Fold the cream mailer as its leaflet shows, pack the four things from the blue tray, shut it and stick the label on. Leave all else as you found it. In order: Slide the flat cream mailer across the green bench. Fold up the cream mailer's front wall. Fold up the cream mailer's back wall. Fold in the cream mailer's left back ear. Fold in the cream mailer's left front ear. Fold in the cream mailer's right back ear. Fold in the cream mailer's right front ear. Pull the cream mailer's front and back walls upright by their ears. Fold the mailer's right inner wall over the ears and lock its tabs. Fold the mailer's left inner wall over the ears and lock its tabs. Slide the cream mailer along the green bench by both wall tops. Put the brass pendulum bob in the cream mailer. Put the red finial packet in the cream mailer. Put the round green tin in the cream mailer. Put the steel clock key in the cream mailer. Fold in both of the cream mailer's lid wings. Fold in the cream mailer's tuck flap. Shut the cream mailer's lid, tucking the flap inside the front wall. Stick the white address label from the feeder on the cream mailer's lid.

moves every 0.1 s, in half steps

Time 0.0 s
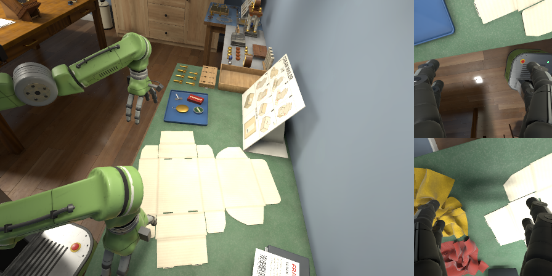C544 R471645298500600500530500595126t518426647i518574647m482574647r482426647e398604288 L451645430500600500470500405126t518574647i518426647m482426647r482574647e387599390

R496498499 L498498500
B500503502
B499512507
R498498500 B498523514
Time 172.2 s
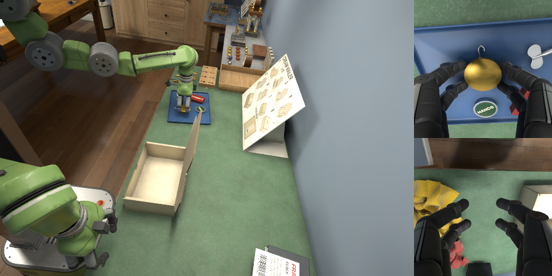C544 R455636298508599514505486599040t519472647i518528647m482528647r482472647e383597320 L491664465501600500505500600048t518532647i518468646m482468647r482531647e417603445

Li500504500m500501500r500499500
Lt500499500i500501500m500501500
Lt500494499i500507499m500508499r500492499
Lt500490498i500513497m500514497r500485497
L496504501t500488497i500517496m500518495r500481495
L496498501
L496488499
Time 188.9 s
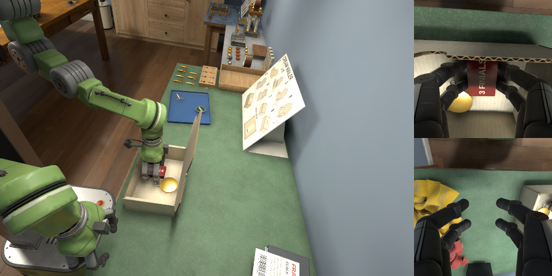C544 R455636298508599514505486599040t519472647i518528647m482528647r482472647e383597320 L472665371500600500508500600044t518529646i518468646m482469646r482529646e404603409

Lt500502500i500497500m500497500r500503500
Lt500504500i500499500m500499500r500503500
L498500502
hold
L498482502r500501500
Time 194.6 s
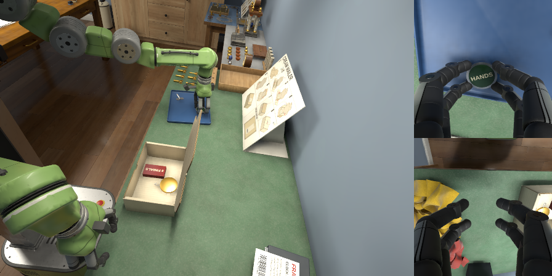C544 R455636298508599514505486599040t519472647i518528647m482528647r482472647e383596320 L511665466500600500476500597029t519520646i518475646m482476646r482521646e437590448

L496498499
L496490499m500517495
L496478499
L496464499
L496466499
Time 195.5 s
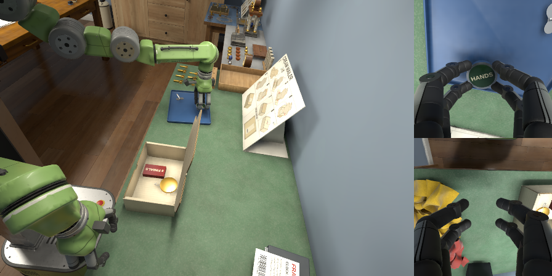C544 R455636298508599514505486599040t519472647i518528647m482528647r482472647e383596321 L511659466499600500476500597029t519520646i518475646m482476646r482521646e436588448

L487458482500502500500
L474422459500504498500
L459428430500508500500e460512463
L447454408500512502500
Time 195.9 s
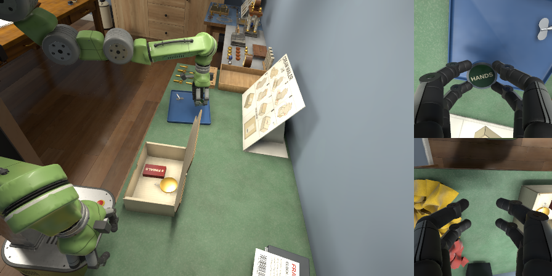C544 R455636298507599514505486599040t519472647i518528647m482528647r482472647e383596321 L506647458501600500479500598029t519520646i518475646m482476646r482521646e430590443

L442468397500512502500
L440472397500512502500
L440474397500514502500
L441480395497514504500
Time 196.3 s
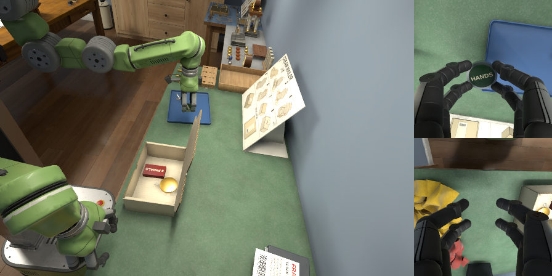C544 R455636298507599514505486599040t519472647i518528647m482528647r482472647e383596320 L494641436501600501489499599029t519520646i518476646m482476646r482521646e417593432

L441488395497514504500
L439494394499516504500
L441498393500516502500
L443500391498514502500
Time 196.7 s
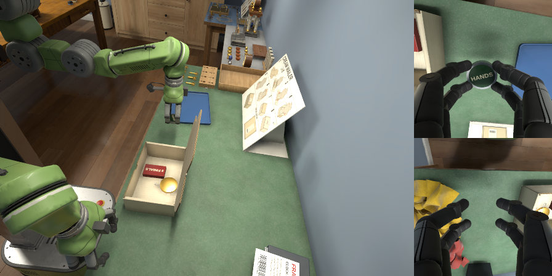C544 R455636298507599514505486599040t519472647i518528647m482528647r482472647e383596321 L482639413501600501500499600029t519520646i518476646m482476646r482521646e407594424

L448502390498512502500
L456504387498510502500
L467504385500506502500e499498459
L475504382e508496455
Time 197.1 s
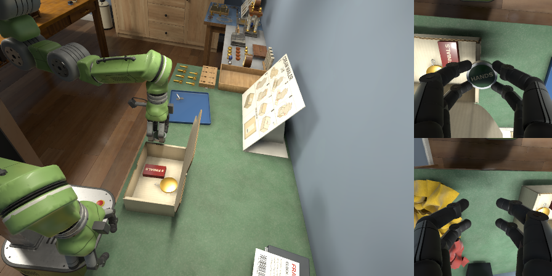C544 R455636298508599514505486599040t519472647i518528647m482528647r482472647e383596321 L473640389500600501507499600029t519520646i518476646m482476646r482521646e402594416

L479506381498502502500e512494451
L481506383e515492448
L482516389e515496448
Re502500498 L482528400e512504451
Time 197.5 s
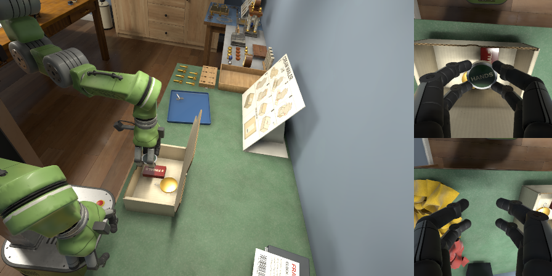C544 R455636298508599514505486599040t519472647i518528647m482528647r482472647e383597321 L469643363499600501507499600029t519520646i518476646m482476646r482521646e405592405

L489552435
L494570473
L497574495
L498566502
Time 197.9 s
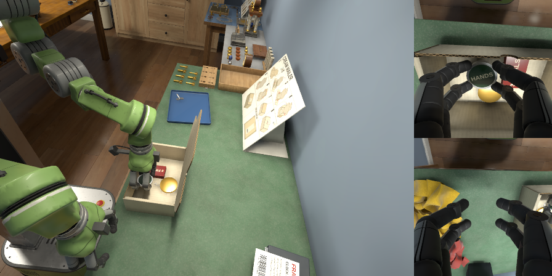C544 R455636298508599514505486599040t519472647i518528647m482528647r482472647e383596321 L467656354499600501507500600029t519520646i518476646m482476646r482521646e406597400

L499550504
L499534504
L498518502
L498504502
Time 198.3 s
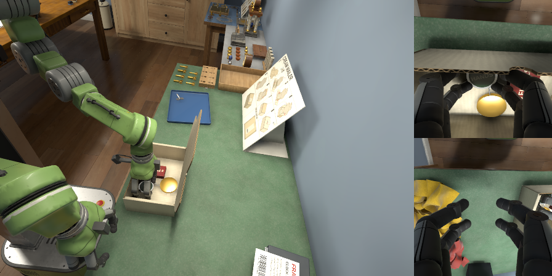C544 R455636298508599514505485599040t519472647i518528647m482528647r482472647e383596320 L467664354499600500507500600029t519520646i518476646m482476646r482521646e406601400

hold
hold
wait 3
L497498504
hold
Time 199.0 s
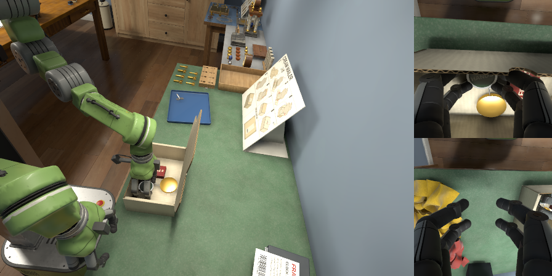C544 R455636298508599514505485599040t519472647i518528647m482528647r482472647e383596320 L467664354500600500507500600029t519520646i518476646m482476646r482521646e405601401

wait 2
Lt500494498i500509498m500509498r500492498
Lt500499500i500501500m500501500r500499500
Lt500501500i500499500m500499500r500501500
Lt500501500i500499500m500499500r500501500
Lt500502500i500498500m500498500r500502500
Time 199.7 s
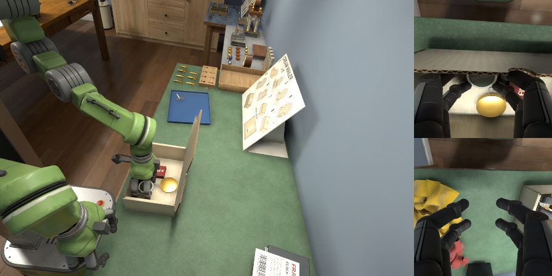C544 R455636298508599514505485599040t519472647i518528647m482528647r482472647e383596320 L467664354500600500507500600033t519523647i518473647m482474647r482523646e405601401

Lt500503500i500498500m500498500r500503500
Lt500503500i500497500m500497500
Lt500503500i500499500m500498500r500502500
Li500501500m500501500r500502500
Lt500502500m500501500
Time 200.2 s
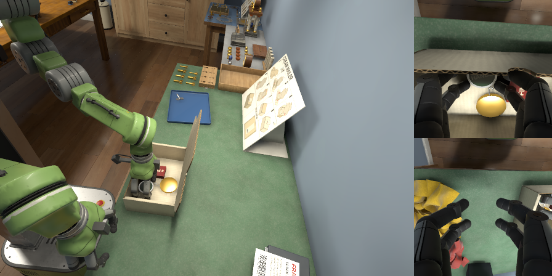C544 R455636298508599514505485599040t519472647i518528647m482528647r482472647e383596320 L467664354500600500507500600039t519527647i518472647m482472647r482527646e405601401

L500482502
L500448502
L499416508t500499500m500501500
L499396516
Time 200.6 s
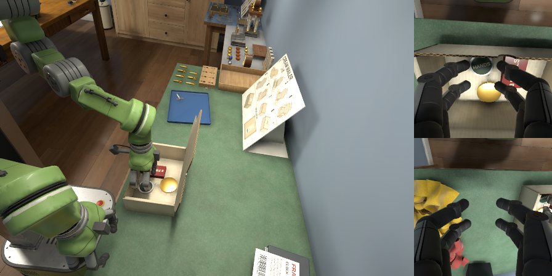C544 R455636298508599514505485599040t519472647i518528647m482528647r482472647e383596320 L467654355500600499507501600039t519528647i518472647m482472647r482527646e405597401

L505408545i500501500r500499500
L510444587t499495499i500507499m500507499r500494499
L513476616t499497500i500502500m500502500r500498500
L515488626t500496500i500504500m500505500r500496500
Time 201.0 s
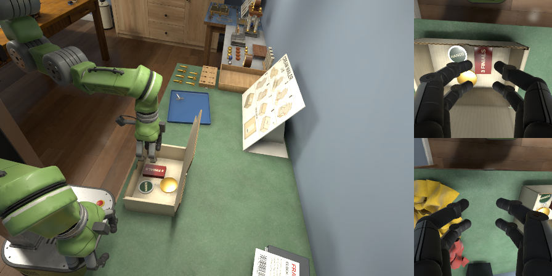C544 R455636298508599514505485599040t519472647i518528647m482528647r482472647e383596320 L470641374500600499507501600031t518524647i518476646m482476646r482524646e403592409

L515494626502502500500t500495500i500504500m500504500r500496500e492512549
L513496626502504500500i500505500m500505500r500496500e494514548
Re502500500 L513496626502512500500t500497500i500504500m500504500r500496500e499512544
L513494626502524500500t500498500r500498500e501508541
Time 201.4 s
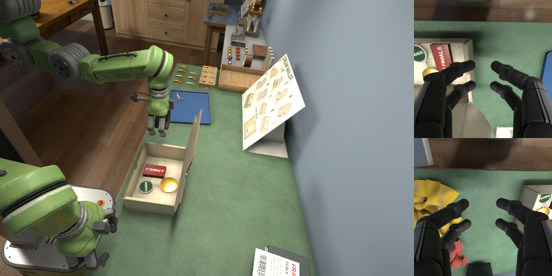C544 R455636298508599514505485599040t519472647i518528647m482528647r482472647e383597320 L474640401500600499514501599021t518519646i518481647m482481646r482520646e401595420

Re502498500 L514498624502534500500t500494498i500508497m500508497r500492498e506512539
L513500626502542500500t500499500i500501500m500501500r500500501e510514538
Re502500500 L513500626502548500500t500501501m500499501r500500501e514516539
L512500624502548500500e514506539
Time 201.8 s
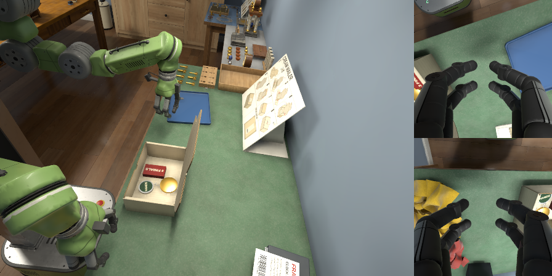C544 R455636298508599514505485599040t519472647i518528647m482528647r482472647e383597320 L477640427499600499545501589018t518517647i518483646m482483646r482518647e403598428

L512500624502546500500e515498541
L512502624502546498500m500499500e521498542
L514506624500544498500
L514510624500542498500
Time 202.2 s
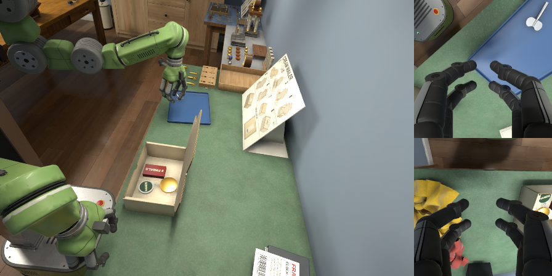C544 R455636298508599514505486599040t519472647i518528647m482528647r482472647e383597320 L480641454499600499572502570019t518518647i518482646m482482647r482518647e407598438

L514512624502540498500
L512512624502540498500
L510522611502536498500
L509544593502530498500
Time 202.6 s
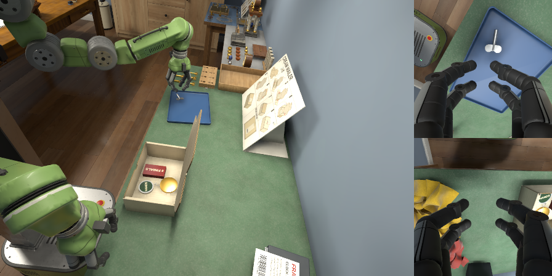C544 R455636298508599514505486599040t519472647i518528647m482528647r482472647e383597320 L483646479499600499588502547019t518518647i518482646m482482647r482518647e414600450

L506544562502520498500
L502522527
hold
hold
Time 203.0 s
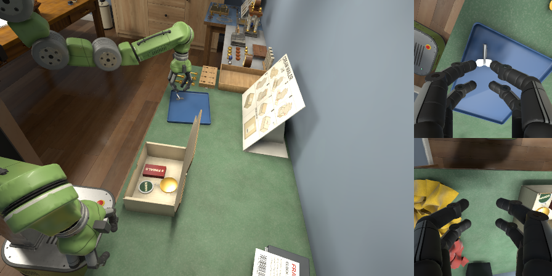C544 R455636298508599514505486599040t519472647i518528647m482528647r482472647e383597320 L484650485499600499591501542019t518518647i518482646m482482647r482518647e415602454

hold
hold
hold
L498500498
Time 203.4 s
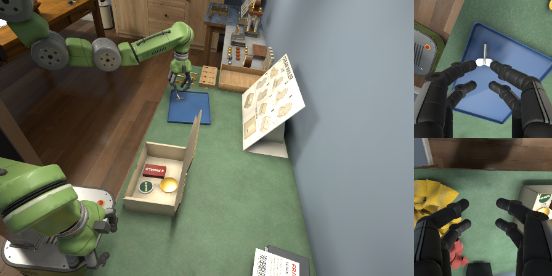C544 R455636298508599514505486599040t519472647i518528647m482528647r482472647e383597320 L484650485499600500591501542019t518518647i518482646m482482647r482518647e415603453

hold
hold
hold
L498498498t500503501i500497501m500497501r500503501
Lt500515503i500484504m500484504r500516504
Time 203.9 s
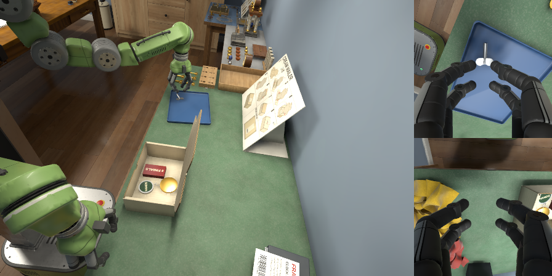C544 R455636298508599514505486599040t519472647i518528647m482528647r482472647e383597320 L484650484499600500591501542023t518520648i518480647m482480647r482520647e415603453

Lt500533504i500466504m500467504r500533504
Lt500542501i500453500m500453500r500547500
Lt500538497i500464497m500464497r500536497
Lt500523495i500476495m500476495r500524495
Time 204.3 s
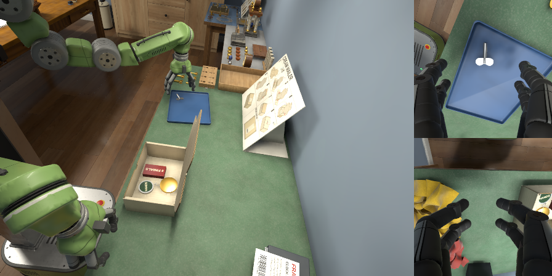C544 R455636298508599514505486599040t519472647i518528647m482528647r482472647e383597320 L484650484499600500591501542118t518568649i518434649m482434649r482566649e415603453

Lt500508498
Lt500504498
hold
hold
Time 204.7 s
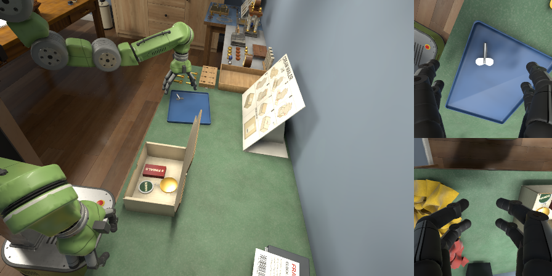C544 R455636298508599514505486599040t519472647i518528647m482528647r482472647e383597320 L484650484499600500591501542126t518574646i518426647m482426647r482573647e415603453

L498502500t500497500i500501500m500501500r500499500
L498504500t500492501i500507502m500507502r500493502
L498506500t500497500i500502500m500502500r500499500
L498506500t500496499i500506499m500506499r500495499
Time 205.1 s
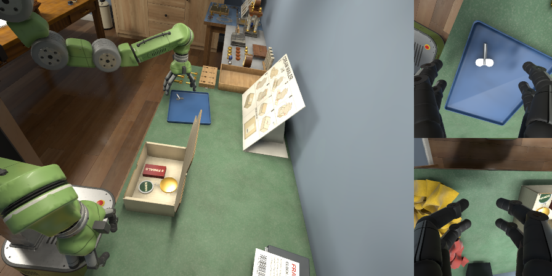C544 R455636298508599514505486599040t519472647i518528647m482528647r482472647e383597320 L484651484499600500591501542122t518568647i518430648m482430648r482570648e415603453

L498506502500498498500t500498500i500502499m500502499r500498499
L498506502t500495500i500505499m500505499r500496499
L498506500t500497500i500505500m500504500r500496500
L500506500t500495500i500507500m500507500r500494500
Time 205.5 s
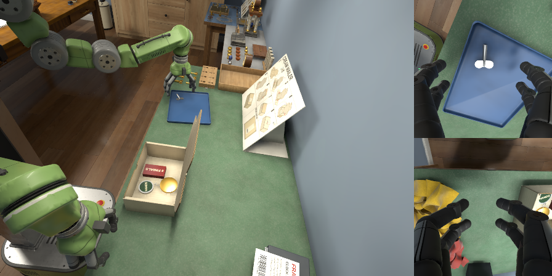C544 R455636298508599514505486599040t519472647i518528647m482528647r482472647e383597320 L484653485500600500591500542110t518563647i518437647m482437647r482564647e415604453

L500506500t500491500i500505500r500490500
L498506500500498500500t500491500i500507500m500506500r500494500
L498504500t500493500m500505500r500496500
L498506500t500494500i500507500m500507500r500494500
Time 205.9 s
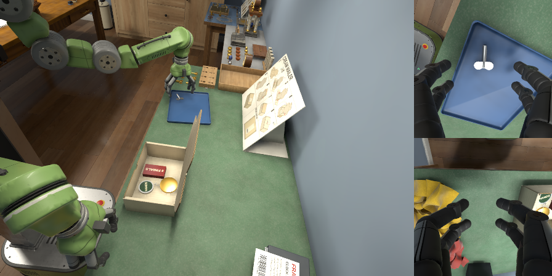C544 R455636298508599514505486599040t519472647i518528647m482528647r482472647e383597320 L484655485500600500590500543092t518553647i518444647m482444647r482557647e415605453

L498506500t500495500m500505500r500496500
L498506500t500494500i500507500m500507500r500494500
L498506500t500494500
L500506500502498500500t500494499i500507500m500507500r500493500
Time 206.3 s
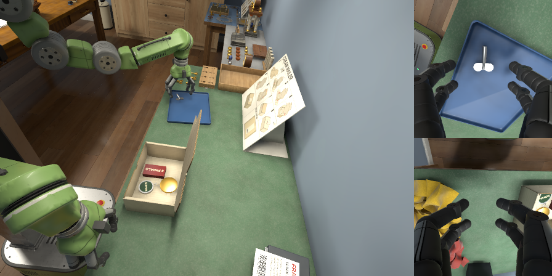C544 R455636298508599514505486599040t519472647i518528647m482528647r482472647e383597320 L484657485500600500590500543078t518546647i518452647m482451647r482550647e415606453

L500506500t500494496r500490495
L498506500t500495494i500507495m500507496r500488491
L498506500t500495493r500494495
L498506502t500495493i500507491m500506492r500495493
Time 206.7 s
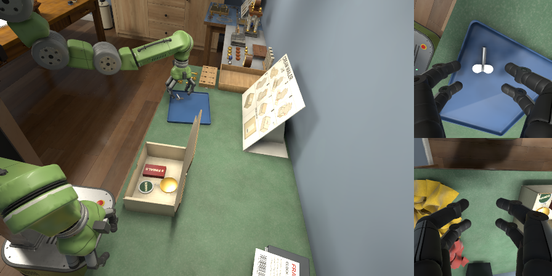C544 R455636298508599514505486599040t519472647i518528647m482528647r482472647e383597320 L485659485500600500590500544061t518538639i518460642m482459643r482538640e415606453

L498506502500498500500t500496495m500504493r500496493
L498506500t500496494i500506491m500506491r500496493
L498506500t500494494i500504493m500504493r500496495
L498506500t500493496i500506495m500506494r500495497
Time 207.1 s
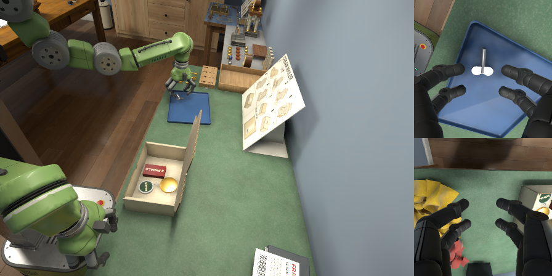C544 R455636298508599514505486599040t519472647i518528647m482528647r482472647e383597320 L485660486500600500589500545047t518531631i518468632m482467633r482532632e415607453

L498506500t500494498m500505497
L498506500500498498500t500495500i500506500m500507499r500495500
L498506500t500496500i500505500r500495500
L498506500t500495500i500507500m500507500r500493500
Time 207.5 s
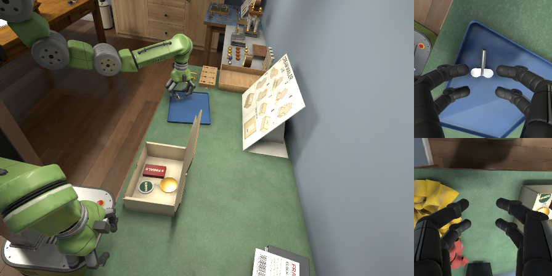C544 R455636298508599514505486599040t519472647i518528647m482528647r482472647e383597320 L485662486500600500589500546034t518524631i518474631m482474631r482526631e415608453

L498506500t500496500
L498506500t500498500i500505500m500505500r500495500
Lt500499500i500505500m500505500r500495500
Lt500498500
